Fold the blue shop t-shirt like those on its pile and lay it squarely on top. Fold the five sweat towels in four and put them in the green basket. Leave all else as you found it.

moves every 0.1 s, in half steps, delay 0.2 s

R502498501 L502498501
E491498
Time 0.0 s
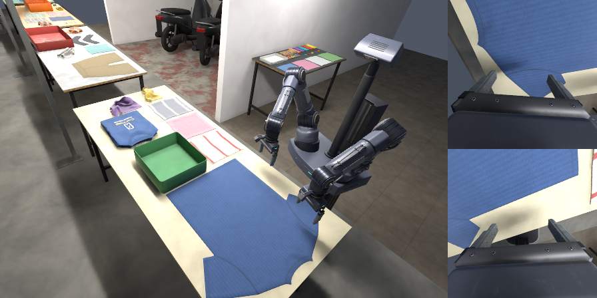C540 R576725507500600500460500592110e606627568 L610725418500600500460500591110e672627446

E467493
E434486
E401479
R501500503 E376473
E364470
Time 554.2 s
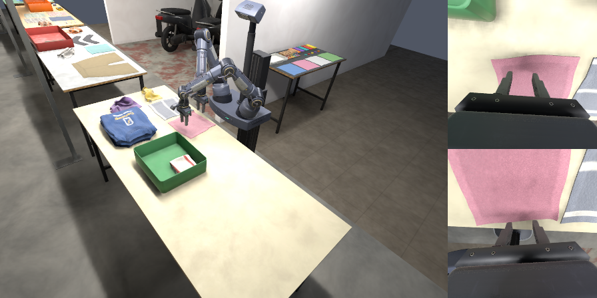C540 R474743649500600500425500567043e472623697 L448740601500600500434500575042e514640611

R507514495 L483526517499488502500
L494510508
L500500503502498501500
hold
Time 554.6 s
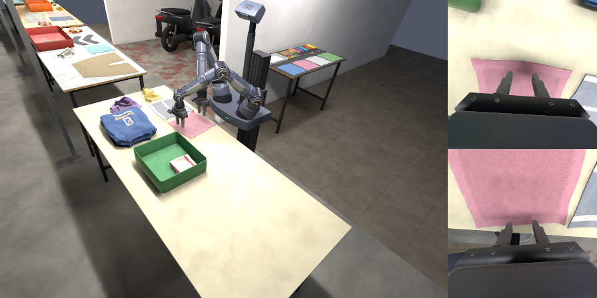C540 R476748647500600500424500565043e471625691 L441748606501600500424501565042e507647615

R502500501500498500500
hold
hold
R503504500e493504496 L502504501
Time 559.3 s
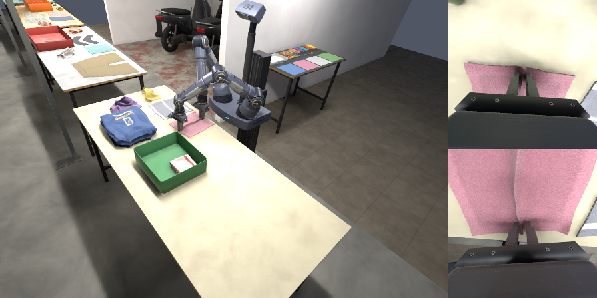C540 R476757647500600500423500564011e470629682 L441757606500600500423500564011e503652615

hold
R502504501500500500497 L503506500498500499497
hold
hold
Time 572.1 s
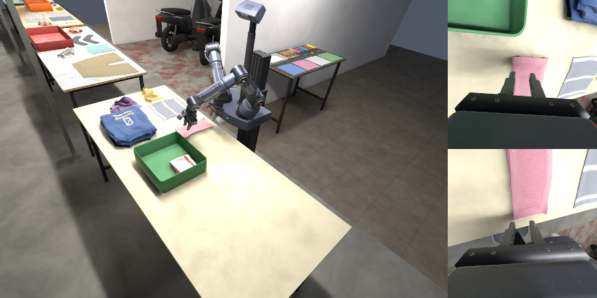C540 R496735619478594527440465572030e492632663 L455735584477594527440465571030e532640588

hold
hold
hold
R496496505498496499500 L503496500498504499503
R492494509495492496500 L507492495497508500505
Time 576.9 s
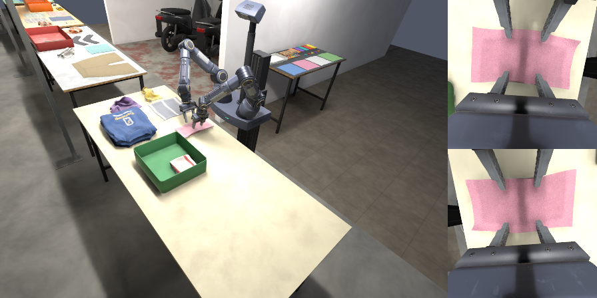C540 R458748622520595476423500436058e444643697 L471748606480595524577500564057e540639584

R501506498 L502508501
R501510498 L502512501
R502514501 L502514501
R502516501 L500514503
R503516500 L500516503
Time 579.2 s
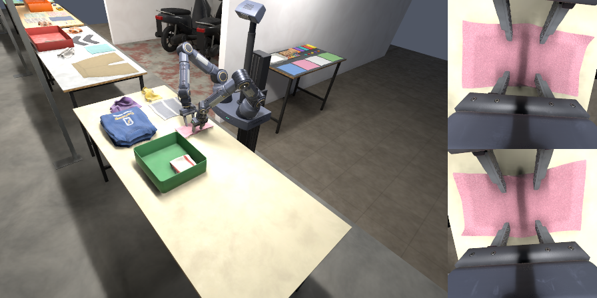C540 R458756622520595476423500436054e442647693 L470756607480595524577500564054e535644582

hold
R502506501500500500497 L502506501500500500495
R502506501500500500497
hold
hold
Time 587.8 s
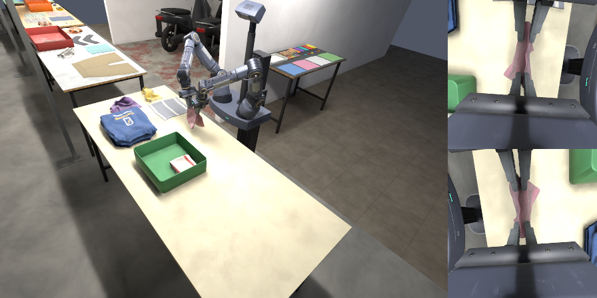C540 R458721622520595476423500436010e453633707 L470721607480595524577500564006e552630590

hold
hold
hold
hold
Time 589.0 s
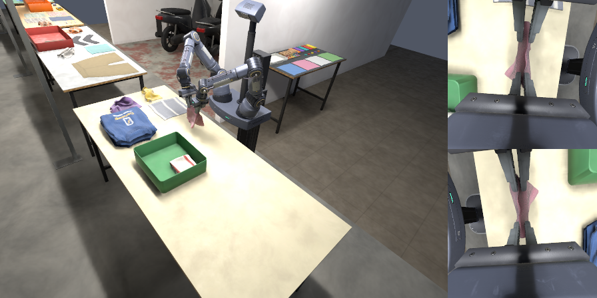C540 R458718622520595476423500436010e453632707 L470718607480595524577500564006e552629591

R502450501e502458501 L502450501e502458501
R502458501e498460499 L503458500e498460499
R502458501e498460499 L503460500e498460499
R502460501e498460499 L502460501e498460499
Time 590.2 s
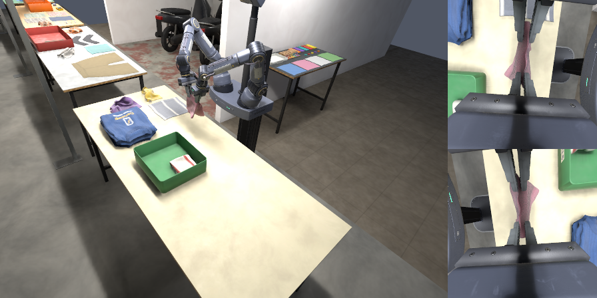C540 R458698622520595476423500436010e453611707 L470698607480595524577500564006e552608591

B502503500
B508512500
B517524500
B525535500
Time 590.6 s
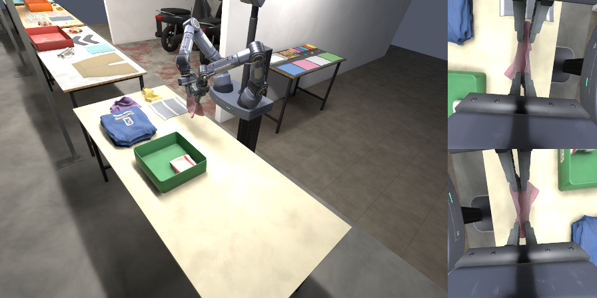C540 R458698622520595476423500436010e453611707 L470698606480595524577500564006e552607590

R504500495502500501500 B531543501
B534548501
B536551501
R503498500 B535549501
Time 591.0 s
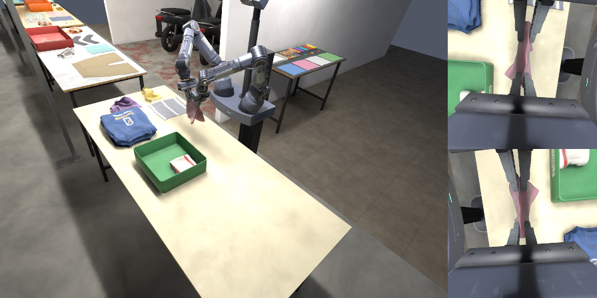C540 R459698602520595476424500436010e454611690 L472698586480595524577500564006e553608574

B534547501
B529540500
B521530500
B514520500
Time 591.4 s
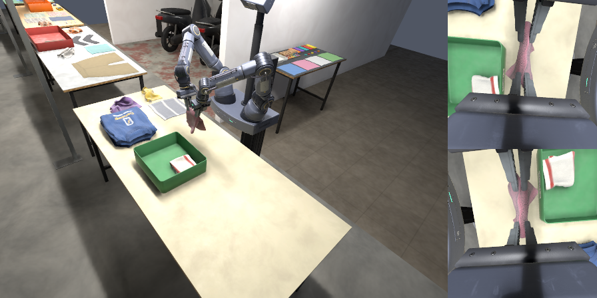C540 R461698579520595476424500435010e456610664 L474698564480595524577500564006e556607548

hold
hold
hold
hold
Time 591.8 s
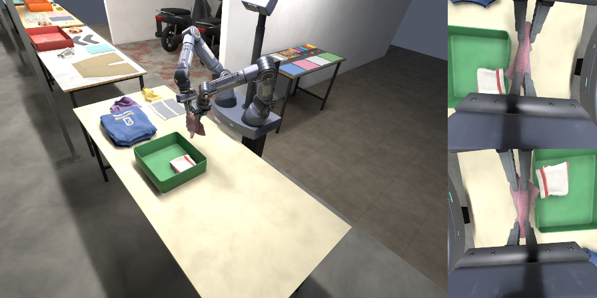C540 R463698567520595477424500435010e457610653 L475698552480595524577500564006e557607537

hold
hold
hold
hold
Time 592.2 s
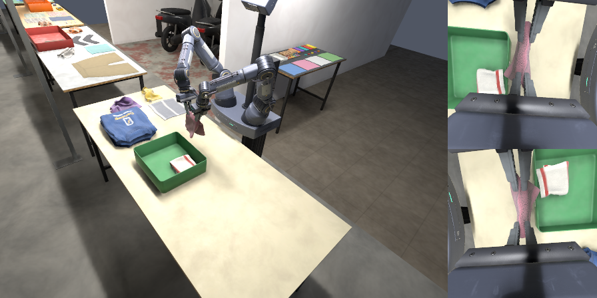C540 R462698568520595476424500435010e457610653 L475698553480595524577500564006e557608537

hold
hold
hold
hold
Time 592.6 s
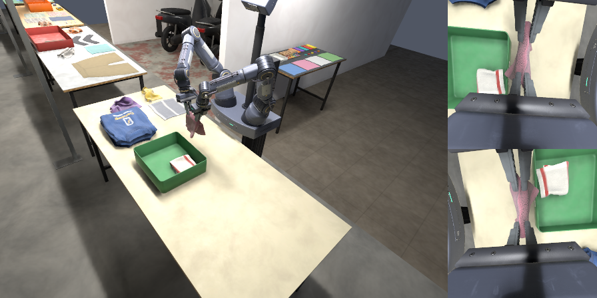C540 R462698568520595476424500435010e457610653 L475698553480595524577500564006e557607537

hold
hold
hold
hold
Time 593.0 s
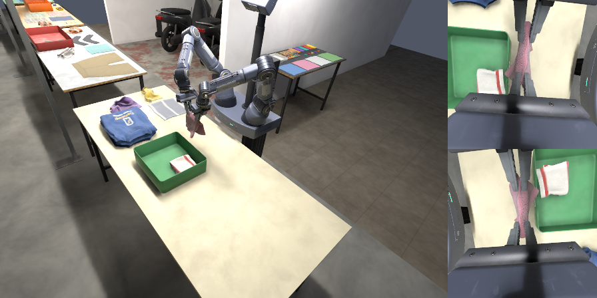C540 R462698568520595476424500436010e457610653 L475698553480595524577500564006e557607537

hold
hold
hold
hold
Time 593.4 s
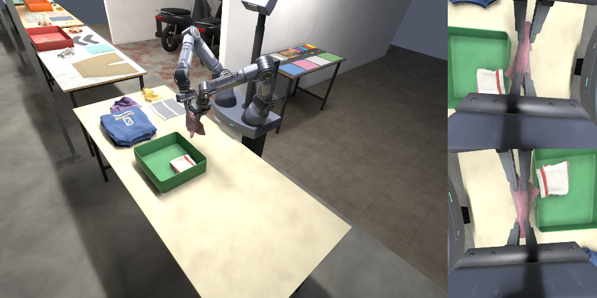C540 R462698568520595476424500436010e457610653 L475698553480595524577500564006e557607537

hold
hold
hold
hold
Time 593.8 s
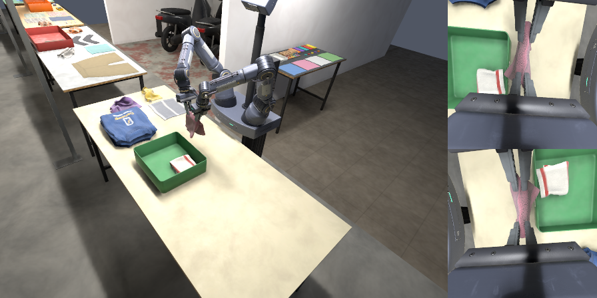C540 R462698568520595476424500436010e457610653 L475698553480595524577500564006e557607537

hold
hold
hold
hold
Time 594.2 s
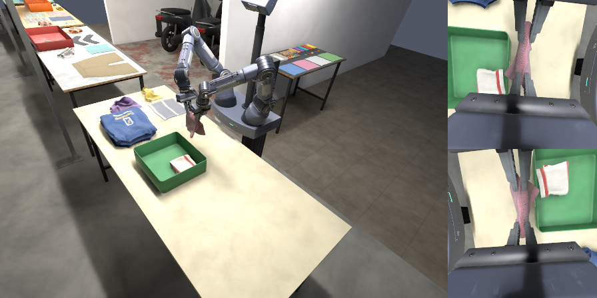C540 R462698568520595476424500435010e457610653 L475698553480595524577500564006e557607537

R497498497 L497500497
R491498492499500502500 L491500492499500502500
R481500482499500504500 L481498482497500503500
R474500475498500506500 L474498475496500505500
R464500468496500507500 L466500466496500507500
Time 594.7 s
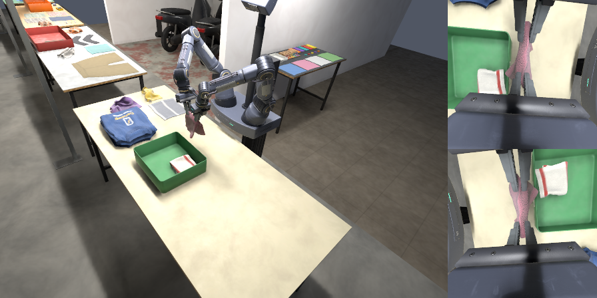C540 R461698567520595476424500435010e457611653 L474698552480595524577500564006e556608537

R460500464494500508500 L460502464496500507500
R460500464494502508500 L460502464496500507500
R457500464495502509500 L460500464494500508500
R460500464495500509500 L459502461494500508500
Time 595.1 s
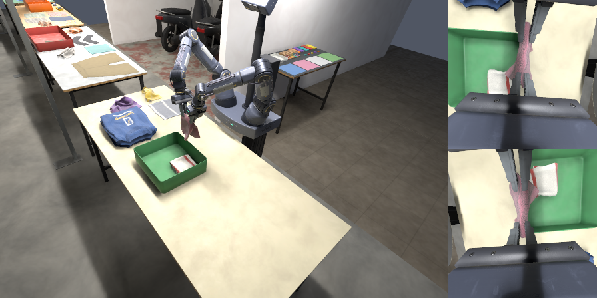C540 R454699561516595474424495435010e454613648 L467699545476595522577505564006e552611535

R460502464495500509500 L458502463495500509500
R458504463495502509500 L458504463495500509500
R457502464495502509500 L460502464495500509500
R457502464495500509500 L460504464494500508500
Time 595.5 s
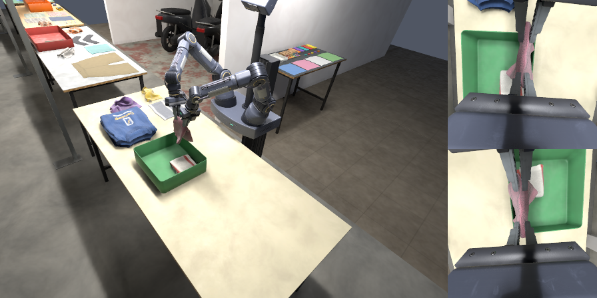C540 R445699552510595471424488436011e452617643 L457699537471594519576511563006e547615532

R458504465495500509500 L457504464494500508500
R458506465495500509500 L458504465495500509500
R458504465495500509500 L458504465495500509500
R458506465495502509500 L458508465495500509500
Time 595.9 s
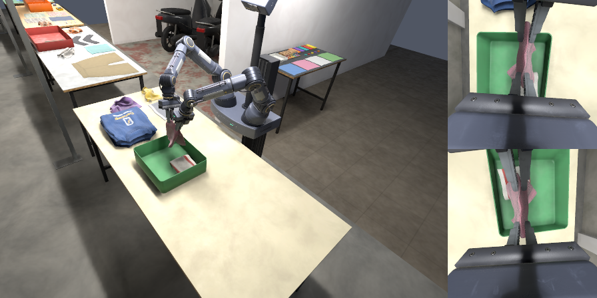C540 R436700544504595468425482437011e450621636 L448700529466593515576518563006e542619530

R460510467495502509500 L460510467495500509500
R458512465496502507500 L460512467497500510500
R460514467498500509500 L460512467498500509500
R462516468497500510500 L462516468498500509500
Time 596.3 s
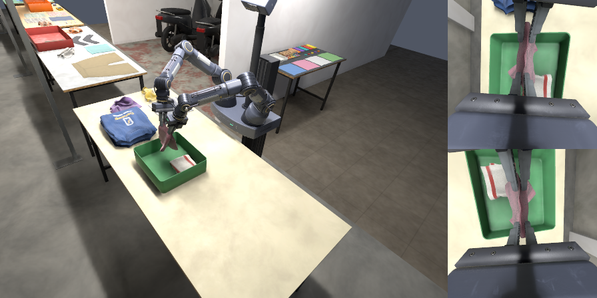C540 R427702537499594465426476438011e448626630 L439702521460591513575524562006e536625527

R462520471495502509500 L462520468495500509500
R462524471495502509500 L465526471494500511500
R468530473497502510500 L468532473497502510500
R475540480498502512500 L477540481500502510500
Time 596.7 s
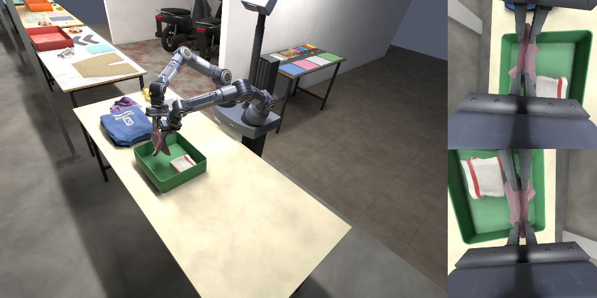C540 R418706529493593463427470439011e447632623 L430706514455588511573530561006e531633525

R485548487 L485546487501502508500
R491550492501502506500 L491550492
R491550495501502506500 L492550494501500506500
R486548488501502508500 L488548490499502507500
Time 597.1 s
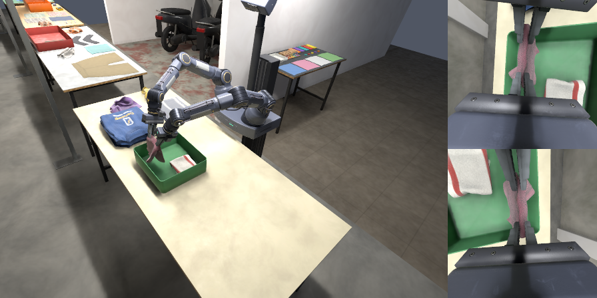C540 R412715524487592462428465440011e446639618 L425715509449586511572535560006e527641522

R480540483501502508500 L480540483499502507500
R471530476499502507500 L471530476499502507500
R463518472498502506500 L463518472498500506500
R463510472498500506500 L463508472498500506500
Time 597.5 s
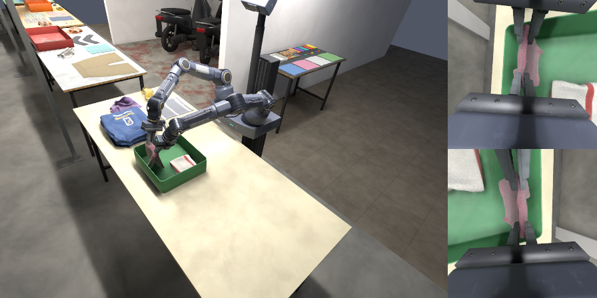C540 R409725522482591463429462441011e446645613 L422725506446583512571538559006e525650520

R469504474498500506500 L468504476498500506500
R478498482 L480500481
R488496490 L488498490497500503500
R494498498 L495496496
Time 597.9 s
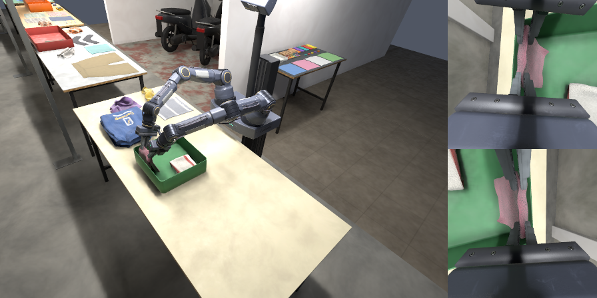C540 R401728515479590462430459441011e447655606 L414728500443581511570541558006e519660521

R499500502499500502500
hold
hold
hold
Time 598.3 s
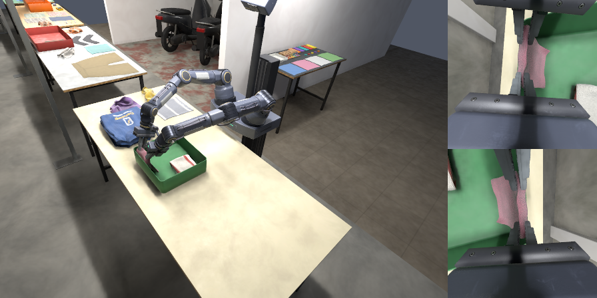C540 R399728514478590462431458441011e448658604 L412728498442581511570542558006e517663522

hold
R502496501 L502496501
R502494501 L502494501
R502490501 L500492503
R502488501 L500488500
R500486500 L500486500
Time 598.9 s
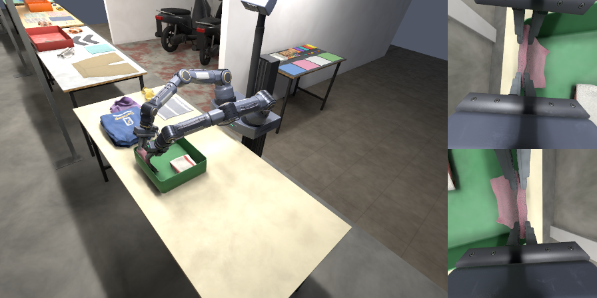C540 R399728514478590461431458442011e448658604 L412728498442581511570542558006e517663522

R500484500 L500486500
R499486502 L500486500
R500486500 L500486500
R502490501 L502490501
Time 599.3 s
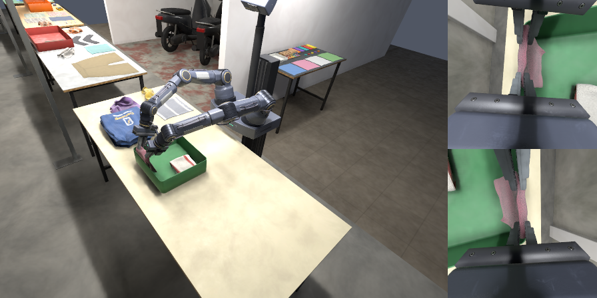C540 R399726513478590461431458442011e449657604 L411726498442581511570542558006e516662523

R502494501 L502494501
L502496501
hold
hold
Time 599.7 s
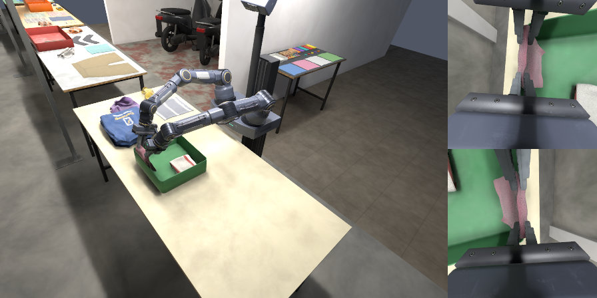C540 R398724513478590461431458442011e449657604 L411724498442581511570542558006e516662523

hold
hold
R502496504 L503498503
R503496505 L505498504
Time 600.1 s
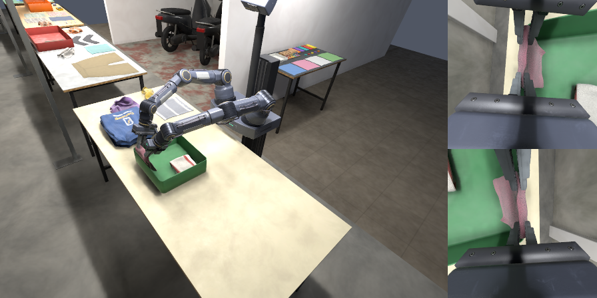C540 R398724513478590461431458442011e449657604 L411724498442581511570542558006e516662524

hold
hold
hold
hold
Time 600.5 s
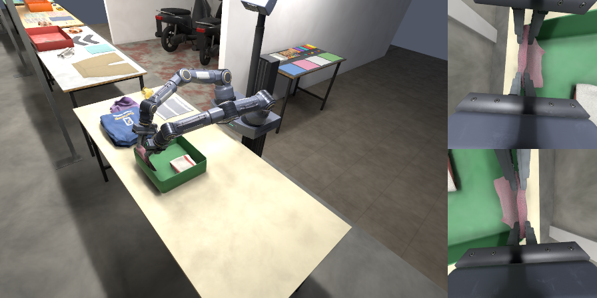C540 R399724513478590461431458442011e449657604 L411724498442581511570542558006e516662523

hold
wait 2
R502502504 L502500504
R502506507 L501504506
R501510511502502501500 L501510511502502501500
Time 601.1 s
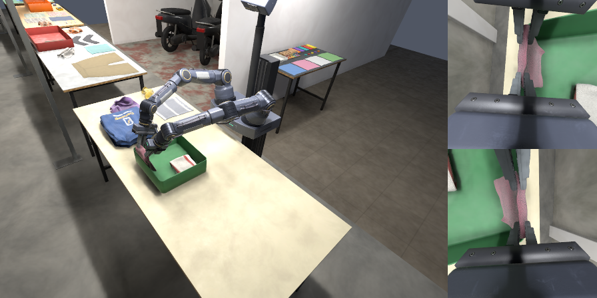C540 R399724513478590461431458442011e449657604 L411724498442581511570542558006e516662523

R503514515503504503500 L503514515503502503500
R509516520505504504500 L510516519505502504500
R516514524505502504500 L516512524503502505500
R520508527 L521508525502502504500
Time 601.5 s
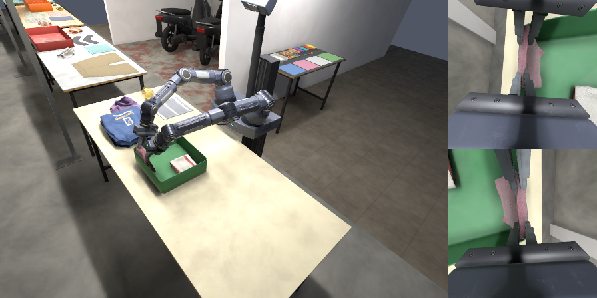C540 R399727515476590463430458442011e448656605 L411727500441580513570542558006e517663523

R522504526503502503500e493480518 L524506525503502503500
R524506525e497480516 L524506525
R523508522 L525506523502502501500
R525510520500500503500 L525510523502502501500
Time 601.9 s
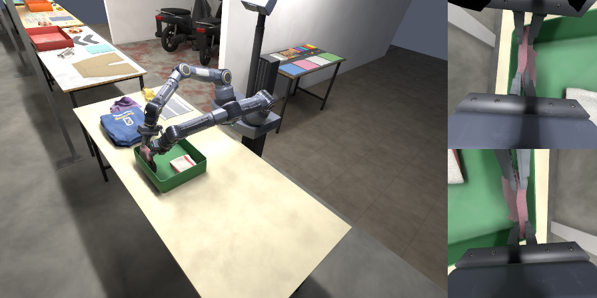C540 R403729520474590466430458442011e447650609 L415729505439578515569542558006e522659519

R525514520 L523512519
R523516519 L522518518
R519518518 L520518517499500502500
R519518518 L519520518
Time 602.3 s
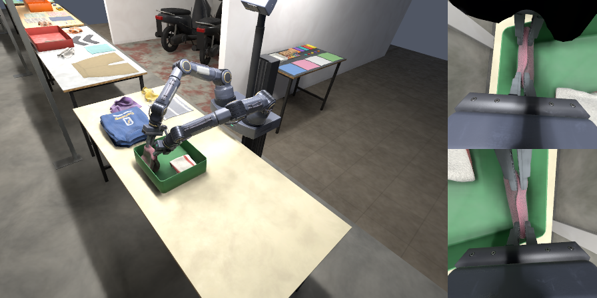C540 R407732524473590466431457442011e448645611 L420732509439578516570542558006e526656517

R519520518 L520520517
R517522517 L518522515
R517522514500502503500 L518522515
R517522514 L517522517500500503500
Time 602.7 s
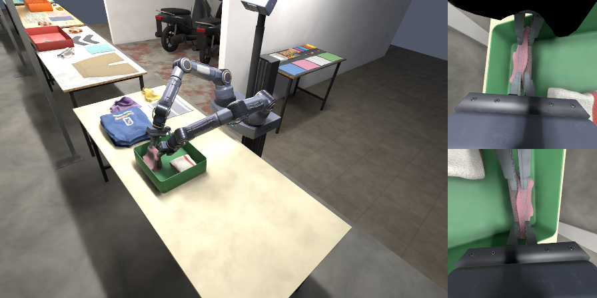C540 R411736528473590466431457442011e448643612 L424736513439577516569543558006e529655515

R518522515 L518522515
R517522517 L517522514
R517522517 L517522514
R518522515 L517522517
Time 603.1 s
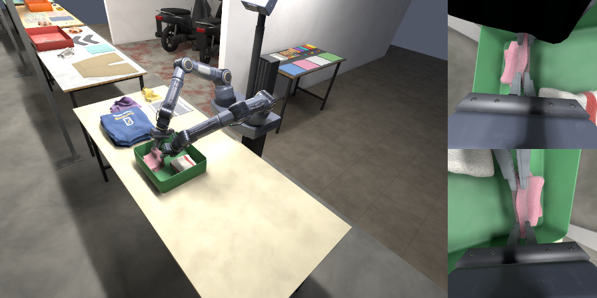C540 R415742531471590467431457442011e450641611 L427742516438577516569544558006e531656514

R518522515 L518522515
R518520515499500502500 L520522517499502502500
R519520518 L520520517
R518516515500500503500 L517516514500500503500
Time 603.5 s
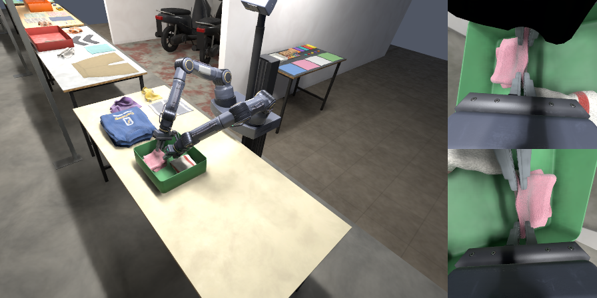C540 R418747534471590466431456442011e452641609 L431747519438577516569544558006e531656513

R515514513500500503500 L515514513
R512510510 L512510510499500502500
R508506509499500502500 L508504506
L503502505
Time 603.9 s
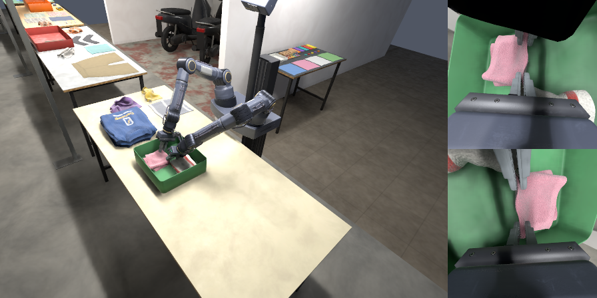C540 R421750537470589466432455442011e455639606 L434750521437576517569545557006e533658511

hold
L502498501
hold
hold
R502498501
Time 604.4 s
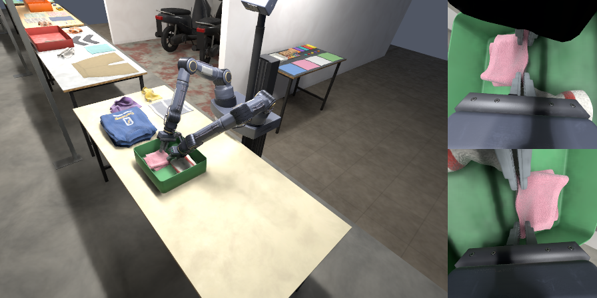C540 R422751537469589466432454443011e457639605 L435751522437576516568545557006e533657511

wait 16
R497498497500500500510 L498496499500500500510
R494496495500500500514 L495494496500500500520
R494494495 L493494496
R495492496500500500509 L494494498499500502524
R494494498 L494494498
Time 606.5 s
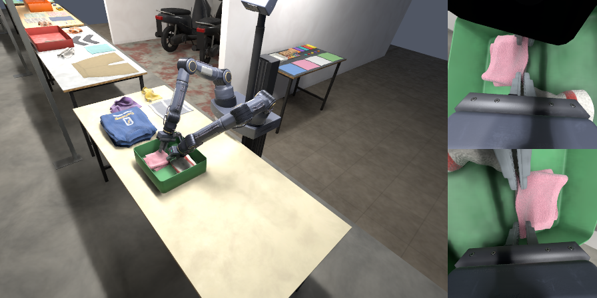C540 R421751536470589466432455443021e456639606 L434750521437576516568545557006e533658511

R496496499 L497496497
hold
hold
hold
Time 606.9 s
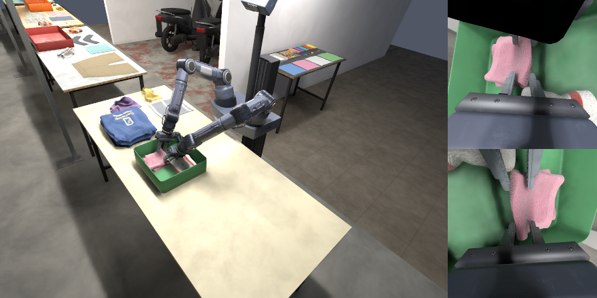C540 R420750536470589466432455442030e455640607 L433750520436575516568546557030e533658512

R505492504 L506492499
R508484506 L513486497
R512474510 L519478495
R515466513 L525472495
R515460513500500497500 L527464496499498494500
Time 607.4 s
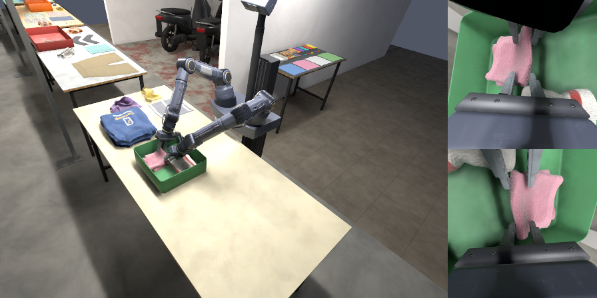C540 R420748536470589466432455442030e455639607 L434749520436575516568546557030e534657511

R514458512501500496500 L524460499499498492500
R510460513502500494500 L520458501499498489500
R511460512502498491500 L520460498499496486500
R510458513503498490500 L518458500499496486500
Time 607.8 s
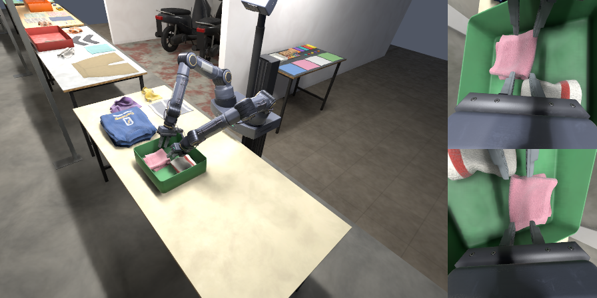C540 R423741538471590466431456442030e456632611 L439742519438577515569544558030e538649512

R508456512503498490500 L517456501497496487500
R507458511503498490500 L517456501497496487500
R507458511505500491500 L514456502497498487500
R504456511504500493500 L513456500500498487500
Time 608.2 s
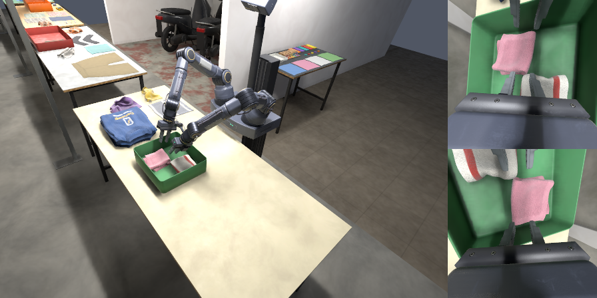C540 R425732540477592468429462441030e453629619 L443733518446583513571538559030e538638517

R505456509502498491500 L512456502499496489500
R502458510502498491500 L510456503499496489500
R502462510504500493500 L509460505498498490500
R502468507 L506468502499498492500
